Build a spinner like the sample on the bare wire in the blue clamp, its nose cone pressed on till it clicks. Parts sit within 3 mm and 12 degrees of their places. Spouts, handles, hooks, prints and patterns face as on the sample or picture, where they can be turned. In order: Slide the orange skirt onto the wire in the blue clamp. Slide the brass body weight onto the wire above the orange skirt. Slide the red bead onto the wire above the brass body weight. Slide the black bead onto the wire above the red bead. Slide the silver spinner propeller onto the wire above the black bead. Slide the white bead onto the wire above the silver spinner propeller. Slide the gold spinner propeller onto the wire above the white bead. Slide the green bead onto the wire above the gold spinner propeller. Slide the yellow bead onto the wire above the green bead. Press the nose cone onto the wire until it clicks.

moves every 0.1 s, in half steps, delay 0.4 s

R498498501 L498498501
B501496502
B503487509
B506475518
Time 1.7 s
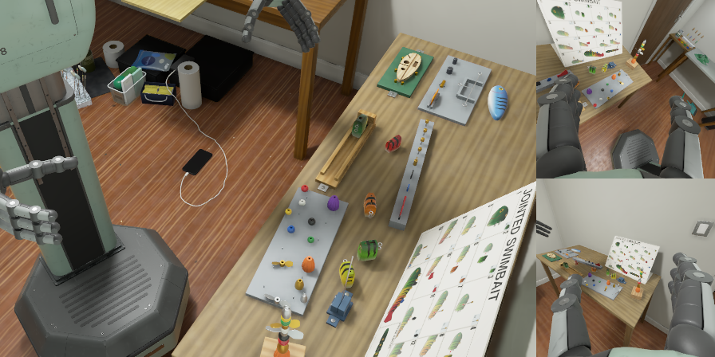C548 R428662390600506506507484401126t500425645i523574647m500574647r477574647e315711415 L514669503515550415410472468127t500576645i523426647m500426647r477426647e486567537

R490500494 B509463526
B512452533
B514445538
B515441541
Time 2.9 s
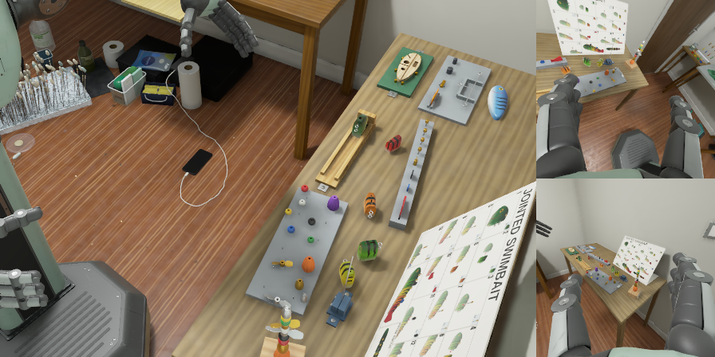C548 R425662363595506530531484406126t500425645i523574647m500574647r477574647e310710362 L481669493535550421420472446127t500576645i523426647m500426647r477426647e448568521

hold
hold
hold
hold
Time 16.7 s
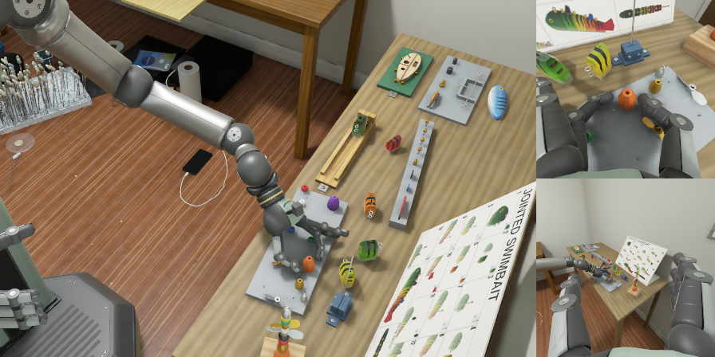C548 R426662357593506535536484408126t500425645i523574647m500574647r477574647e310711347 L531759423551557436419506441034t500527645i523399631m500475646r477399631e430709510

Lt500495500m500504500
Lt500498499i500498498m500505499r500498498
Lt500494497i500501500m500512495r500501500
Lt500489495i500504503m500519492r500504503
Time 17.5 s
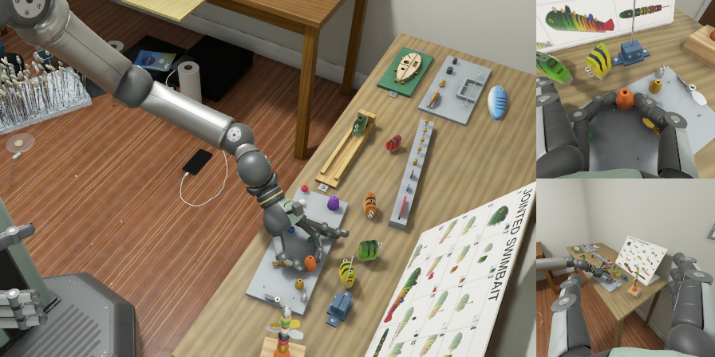C548 R425662357593506535536484408126t500425645i523574647m500574647r477574647e310711347 L531759423551557436419506441021t500520645i523401632m500481646r477401632e430709510

L489406497i500506504
L488396487i500505503r500503502e518482514
L496392476498504501500
L508392467498508501500
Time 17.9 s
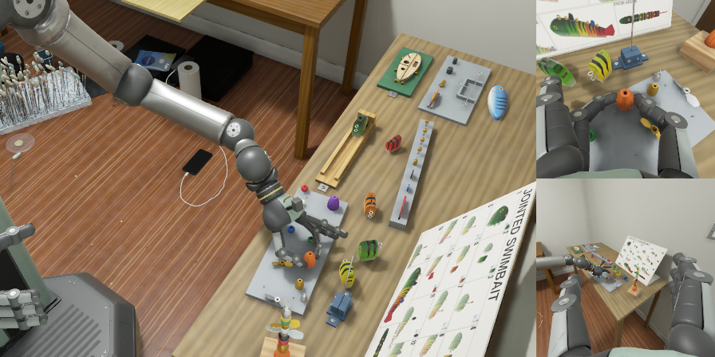C548 R426662357593506535536484408126t500425645i523574647m500574647r477574647e310711347 L531754424551557436419506441020t500519644i523409638m500482646r477409638e430708512

L523402463498516499500i500503501
L534414458498528499500
L546428454498536499500i500504502
L556436448498538499500i500504502
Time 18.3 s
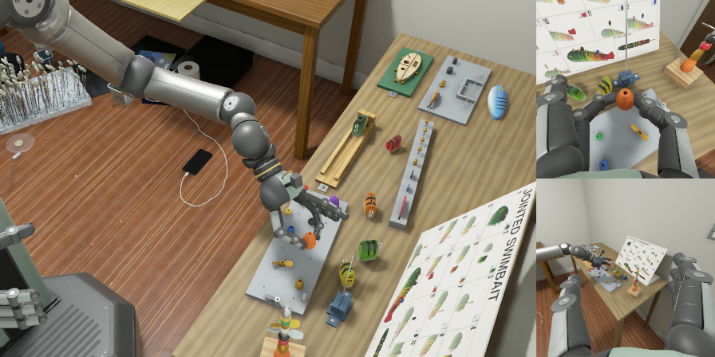C548 R425662357593506535536484408126t500425645i523574647m500574647r477574647e310710347 L529732421551556435419506442020t500519644i523414642m500482646r477412641e434705514

L556446446500536500500
L545466451502530501500
L529486463504522501500i500502501
L515508477502512499500
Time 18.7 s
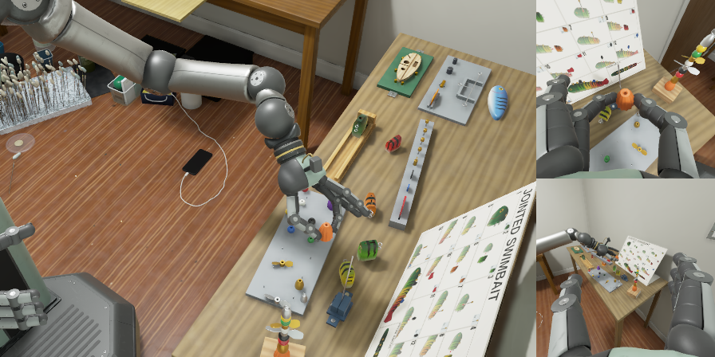C548 R426662357593506535536484408126t500425645i523574647m500574647r477574647e310710347 L536714412539555426410506457020t500519644i523418643m500482646r477413641e450695506

L504516493
hold
hold
hold
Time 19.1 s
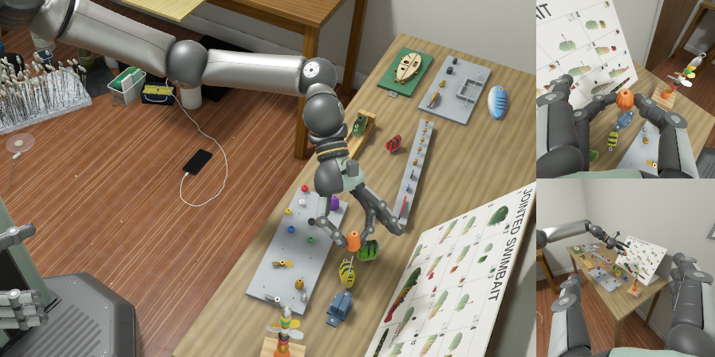C548 R426662357593506535536484408126t500425645i523574647m500574647r477574647e310710347 L547707401520556420402505479020t500519644i523421645m500482646r477413641e467677491

L498498499
hold
hold
hold
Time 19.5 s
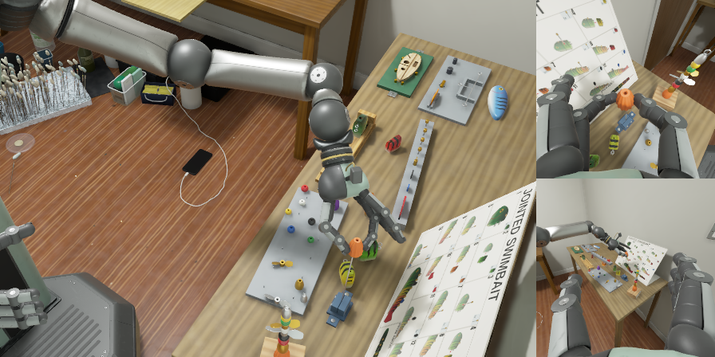C548 R425662357593506535536484408126t500425645i523574647m500574647r477574647e310710347 L547709400519556419402506481020t500519644i523422645m500482646r477413641e467676489

L498498499
hold
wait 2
L494502502
L492508500
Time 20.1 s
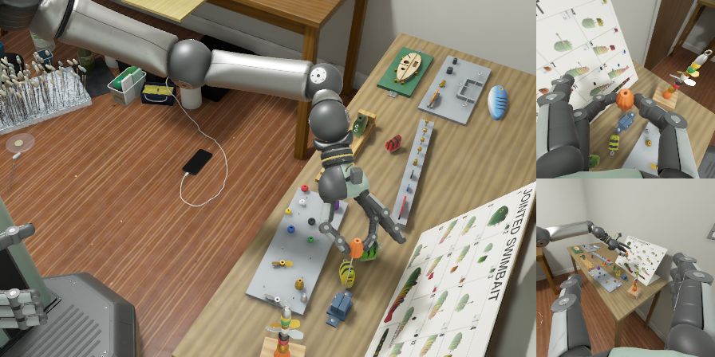C548 R426662357593506535536484408126t500425645i523574647m500574647r477574647e310710347 L548709400519556419402506481020t500519644i523422645m500482646r477413641e467676489

L492512500
L494512502
L496516501
L498520501
L498534499
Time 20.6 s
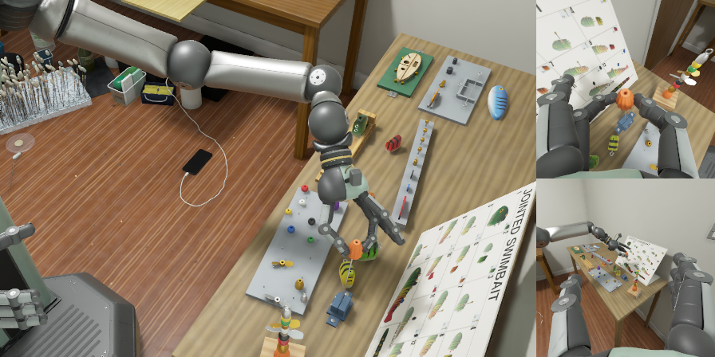C548 R426662357593506535536484408126t500425645i523574647m500574647r477574647e310710347 L547710400519556419402506481020t500519644i523422645m500482646r477413641e467677489

L498546501
L496554501
L498560501
L498560501
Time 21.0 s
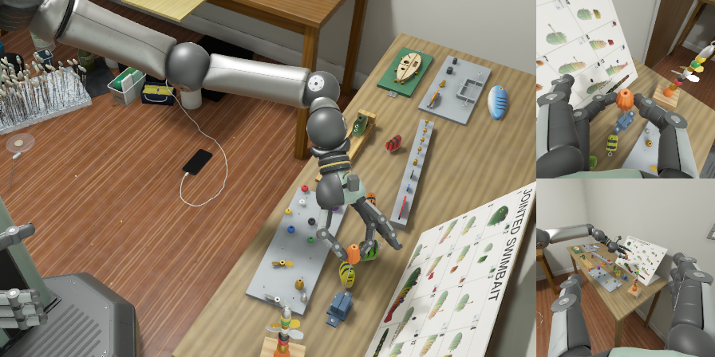C548 R426662357593506535536484408126t500425645i523574647m500574647r477574647e310710347 L547714400519556419402506481020t500519644i523422645m500482646r477413641e466678489

L498558501
L496560501502500499500
L496560501
L498552499
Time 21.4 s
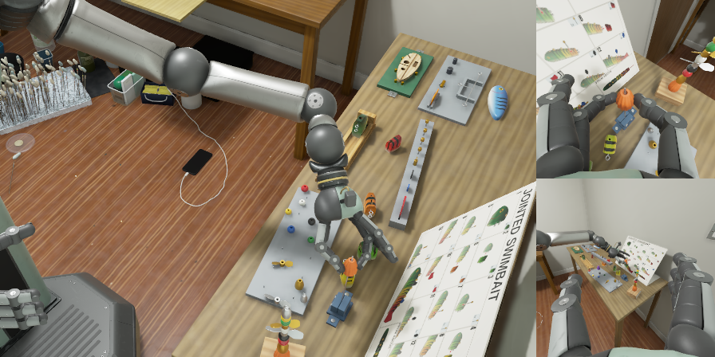C548 R426662357593506535536484408126t500425645i523574647m500574647r477574647e310710347 L547726400519556419402506481020t500519644i523422645m500482646r477413641e465680487

L495548497500500500500e517464448
L496542499e518456443
L498536499e507474459
L498528499e499490467
